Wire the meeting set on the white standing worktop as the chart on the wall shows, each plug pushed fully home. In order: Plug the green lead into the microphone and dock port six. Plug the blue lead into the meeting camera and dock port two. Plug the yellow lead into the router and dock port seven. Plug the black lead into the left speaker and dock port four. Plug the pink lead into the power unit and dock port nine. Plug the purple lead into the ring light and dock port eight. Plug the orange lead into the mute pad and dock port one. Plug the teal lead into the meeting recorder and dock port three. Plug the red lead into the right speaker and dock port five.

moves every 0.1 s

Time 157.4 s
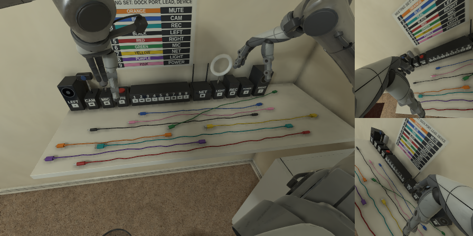C542 R563562376500600500449500586104t509490633i525612635m507613635r489613631e631568313 L456560347500600500551500414104t509510633i525388635m506387635r489387631e394517280 E469542

R500499498 L500499498
B502496495
B506486482
B510473465
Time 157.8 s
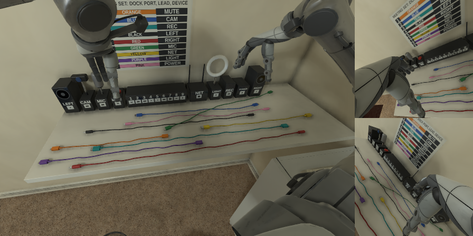C542 R564562376501600500449500586104t509490633i525612635m507613635r489613631e631568315 L457560348501600500551500414104t509510633i525388635m506387635r489387631e395518279 E469542

B514461449
B517452438
B519447432
B519447431
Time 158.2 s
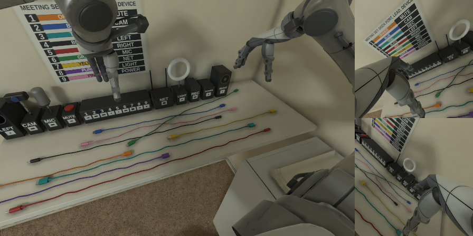C542 R564563376500600499449500586104t509490633i525612635m507613635r489613631e627568313 L456560347500600499551500414104t509510633i525388635m506387635r489387631e391517274 E469542

B518451436
B515460447
B511471462
B506485479
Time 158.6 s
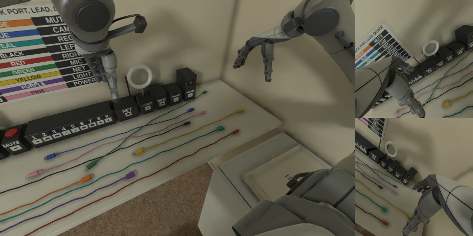C542 R563563375499600500449500586104t509490633i525612635m507613635r489613631e629568312 L455560346499600499551500414104t509510633i525388635m506387635r489387631e392517278 E469542

hold
L495499496
hold
hold
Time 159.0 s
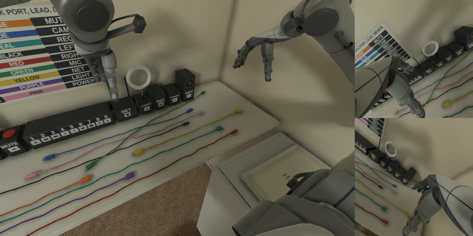C542 R563562375500600500449500586104t509490633i525612635m507613635r489613631e632568314 L455560347500600500551500414104t509510633i525388635m506387635r489387631e395518280 E469542

hold
hold
R499498498
hold
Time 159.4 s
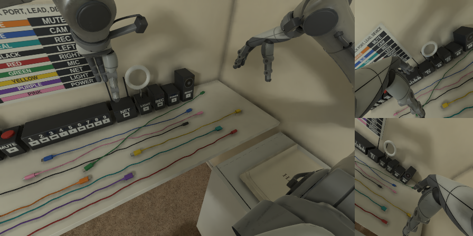C542 R563563376500600500449500586104t509490633i525612635m507613635r489613631e630568313 L456560347500600500551500414104t509510633i525388635m506387635r489387631e394517279 E469542

hold
hold
R501499499 L501498499
R501494499e500494500 L501494499e501496501
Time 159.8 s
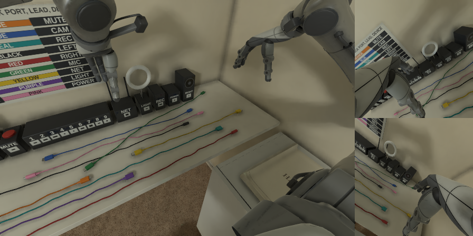C542 R563562376500600500449500586104t509490633i525612635m507613635r489613631e631568313 L456560347500600500551500414104t509510633i525388635m506387635r489387631e395517280 E469542

R500486498e500487500 L500487498e501488501
R499478497e500479501 L499479497e501481501
R499473497e499475502 L499473497e502478501
R499473498e499474502 L499473498e502478501
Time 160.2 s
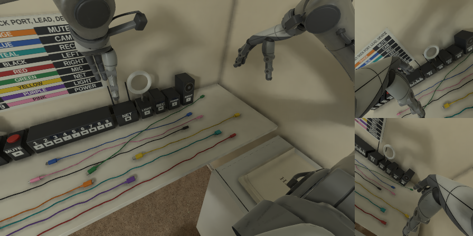C542 R563561376500600500449500586104t509490633i525612635m507613635r489613631e631568314 L456558347500600500551500414104t509510633i525388635m506387635r489387631e395518280 E469542

R499476499e500477501 L499476499e502479501
R500479499e500479501 L500479499e501481501
R500480498e500481500 L500481498e501482502
R499478498e500478500 L500479498e501480502
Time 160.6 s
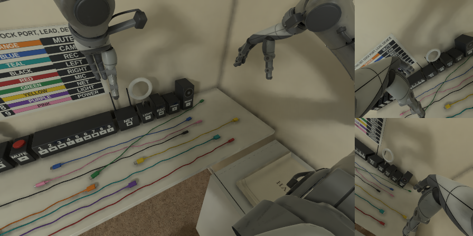C542 R563561376500600500449500586104t509490633i525612635m507613635r489613631e631568313 L456559347500600500551500414104t509510633i525388635m506387635r489387631e395518279 E469542

R499476497e500477500 L499477498e501478501
R500477497e500478501 L499477498e501479501
R500479498e500480500 L499479498e501481502
R499484499e500482499 L500484498e500483503
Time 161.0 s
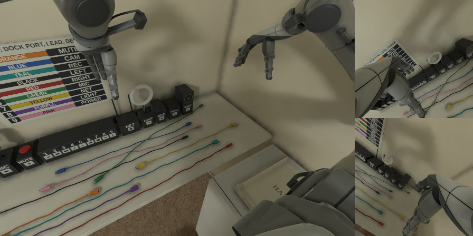C542 R563561376500600500449500586104t509490633i525612635m507613635r489613631e631568314 L456559347500600500551500414104t509510633i525388635m506387635r489387631e395518279 E469542

R499491499 L500491498
R500497498
hold
hold
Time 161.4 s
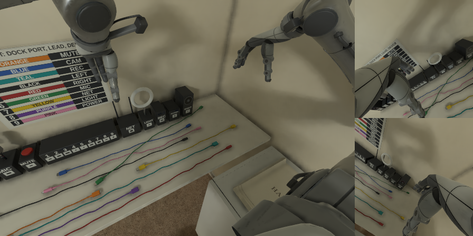C542 R563563376500600500449500586104t509490633i525612635m507613635r489613631e631568313 L456560347500600500551500414104t509510633i525388635m506387635r489387631e394518280 E469542

hold
E501500
E514503
E541507
E574513
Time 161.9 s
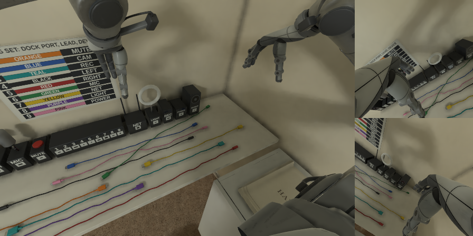C543 R575562370500600500456500590104t509490633i525612635m507613635r489613631e637568302 L466560350500600500544500410104t509510633i525388635m506387635r489387631e399517288 E474542

E597517
E602518
E585515
hold
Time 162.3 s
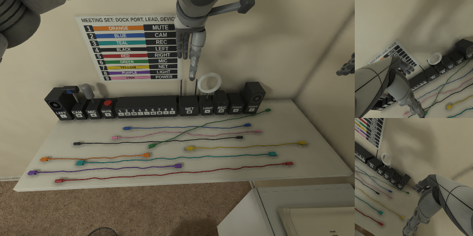C546 R620561336500600500491500600104t509490633i525612635m507613635r489613631e655566250 L511559356500600500509500400104t509510633i525388635m506387635r489387631e426516321 E495546

hold
hold
hold
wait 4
Li498500500m499510500r500504501
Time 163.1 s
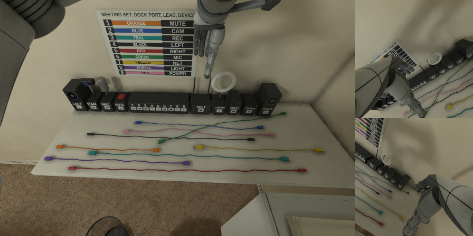C547 R629560325500600500499500600104t509490633i525612635m507613635r489613631e656566237 L522558354500600500501500400104t509510633i525388635m506387635r489387631e435516328 E500547

Li495500500m499537491r499525499
Li493500500m499558467r499561478
Li494500500m501550450r500563450
Lm501526460r502538444
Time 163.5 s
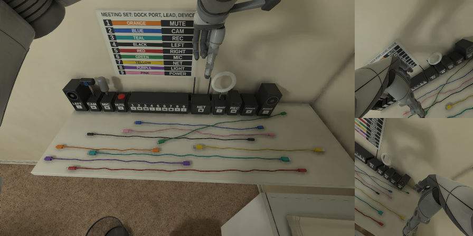C547 R629560325500600500499500600104t509490633i525612635m507613635r489613631e656566237 L522558354500600500501500400077t509510633i518388635m505446604r488447609e435516328 E500547

Lm501507478r502510463
Lm500502492
Lm500501496r500500496
hold
